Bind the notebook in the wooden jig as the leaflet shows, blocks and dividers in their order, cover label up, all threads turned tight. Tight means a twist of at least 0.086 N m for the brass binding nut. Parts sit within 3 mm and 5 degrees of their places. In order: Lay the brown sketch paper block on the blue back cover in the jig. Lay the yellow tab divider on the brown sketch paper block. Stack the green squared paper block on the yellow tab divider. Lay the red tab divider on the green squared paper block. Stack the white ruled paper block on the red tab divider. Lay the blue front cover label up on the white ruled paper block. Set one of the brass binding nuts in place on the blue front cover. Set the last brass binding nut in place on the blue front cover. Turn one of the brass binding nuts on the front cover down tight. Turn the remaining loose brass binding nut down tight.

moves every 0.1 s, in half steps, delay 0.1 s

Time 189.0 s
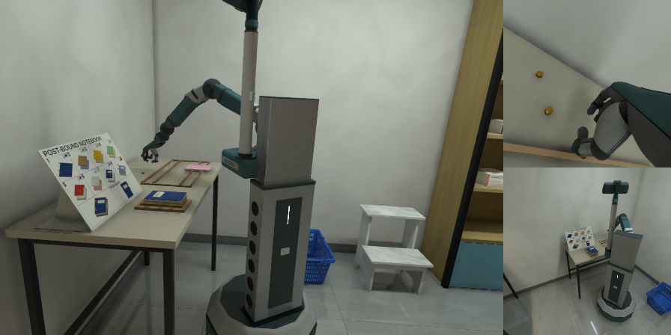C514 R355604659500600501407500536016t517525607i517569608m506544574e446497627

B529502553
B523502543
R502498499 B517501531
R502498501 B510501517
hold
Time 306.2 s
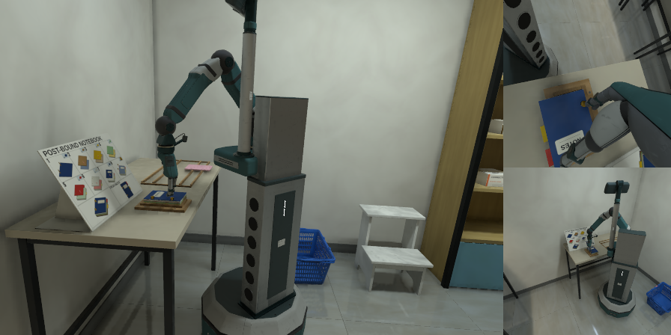C514 R419591539459580544554560441092t516492624i521597627m504601625e469470573

R495500474500376500500
R503500474500376500500
R510500475500376500500
R517500479500378500500
R519500485500388500500
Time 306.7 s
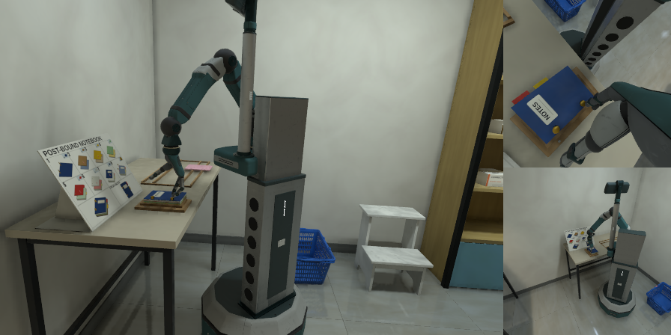C514 R419592530442580483577560523092t516492624i521597627m504601625e472468572

R512498492500428500500
R505498496500472500500
hold
R500502500500500500500
hold
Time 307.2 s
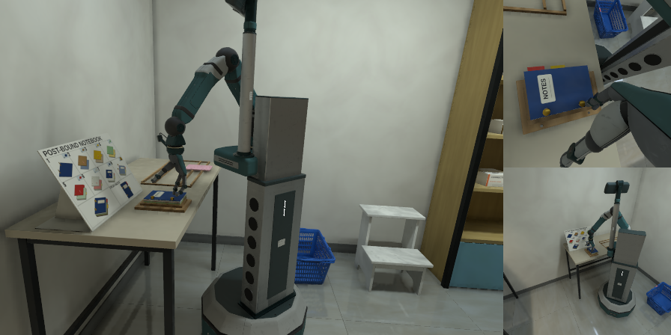C514 R421591528451580466565560546092t516492624i521597627m504601625e473467573

R500500500
R498500501
R490500503500502500500
R483502507500504500500
R479504508500506500500
R479506506500506500500
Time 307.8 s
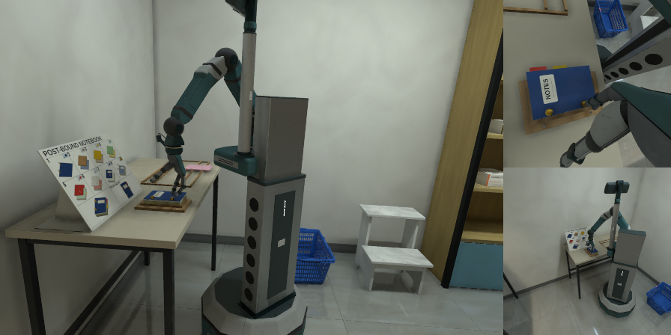C514 R419592529450580466566560545092t516492624i521597627m504601625e471468573

R486512502
R494516500
R498516499
R496512501500508500500
R493510512500548500500i500501500
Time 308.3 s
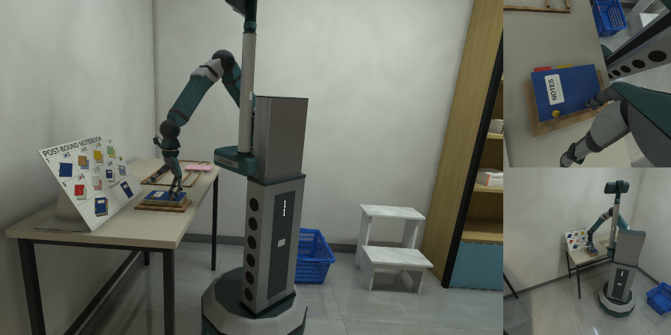C514 R416594530450580468568560543090t516492624i521596627m504600625e469470572

R492510523499592502500i500502499
R494508531499616502500i500509497
R501508533499622502500i501511496m501503501
R509508533499624502500i501512495
R517506531500624500500i502513495m501502501
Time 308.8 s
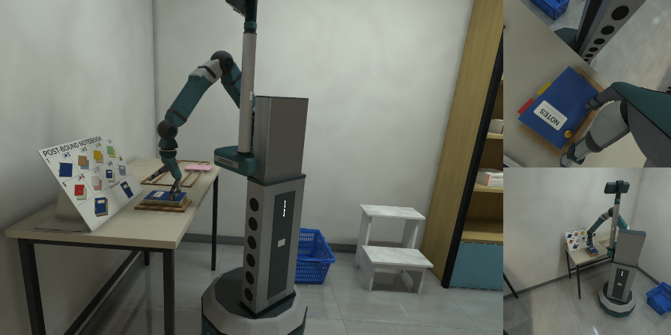C514 R415595538442580517577560477090t516492624i520594628m504601625e467471572

R524504527500622500500i502514494m501502500
R526502520500614500500i502512496m501500500
R523490508500572500500m500499500
R514480498500528500500i502513497
hold
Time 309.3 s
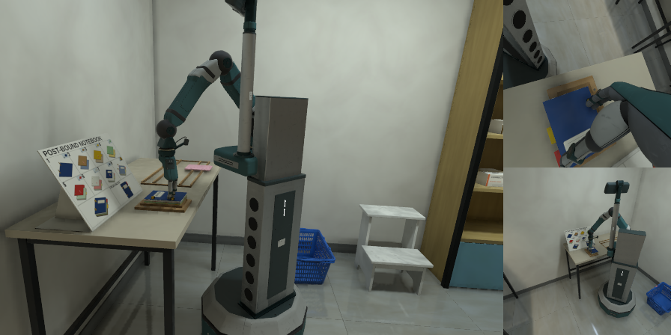C514 R421594544476580555532560427094t516492624i521601624m505602626e468470574

R502496499i500498502
R499510502i499494503
R501518504500510500500
R512516505500550500500
R523516508499592498500i499498501
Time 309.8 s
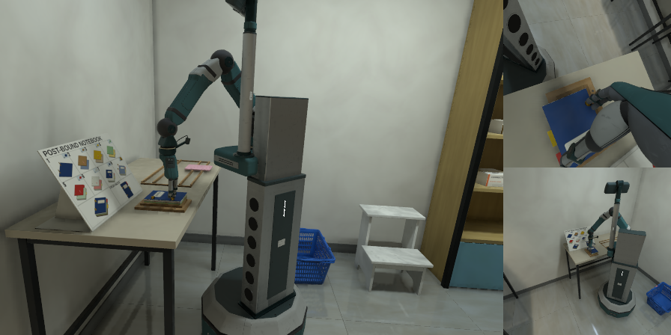C514 R422594544479580556527560425094t516492624i522602625m504602626e468470574

R526514505501614498500
R527514501501620498500
R527514493501620498500i498502499
R525512487501620498500i497504499m500499499
R520510482501620496500i497506498
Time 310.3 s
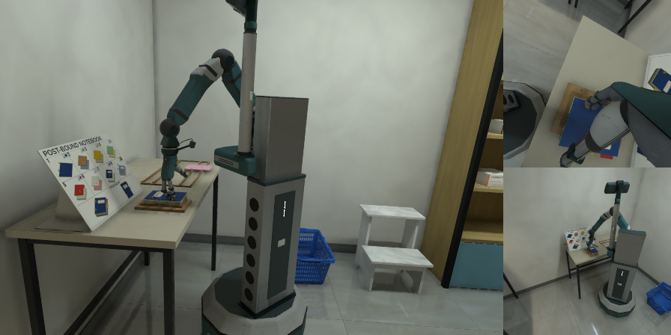C514 R431594541535581547451559436091t516492624i523595627m504602626e469469575

R518508481501612496500i497508498
R509496487503572495500i497509497
R503484495503530497500i497512496m501497501
R499486498i499509497m501495501
R499496498i501504499
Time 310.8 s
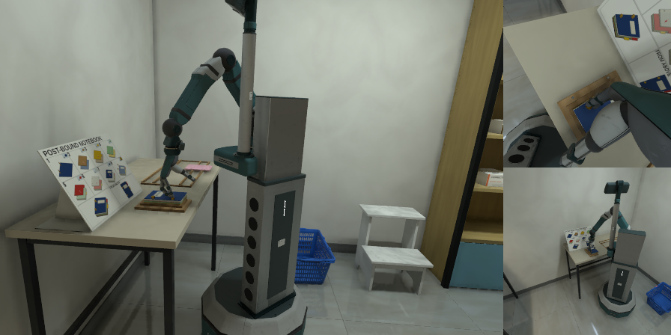C514 R434593537558580517423560478094t516492624i519600626m504604625e470467576

R502510499500500500500i502501500m501494501
R504518499500508500500
R505514488500544500500i501500500m500494501
R506508478500586500500i501503499m500494501
R503508472501610498500m501494501
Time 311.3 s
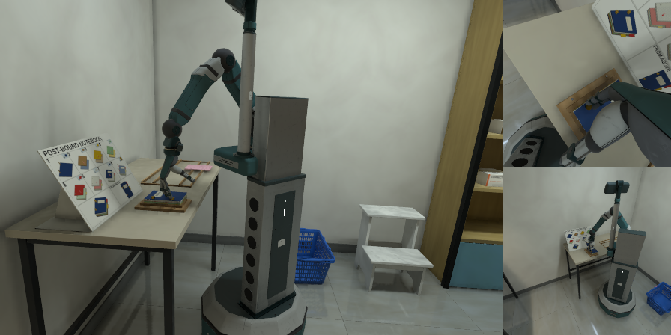C514 R434595535559580504420560493094t516492624i521600626m503603625e470468575

R496506472501616498500i500502499
R491506475501614498500i500500499m502492502
R487506476501616498500m502491502
R484508479501616498500i500502499m501490502
R483508482500608500500m500488502
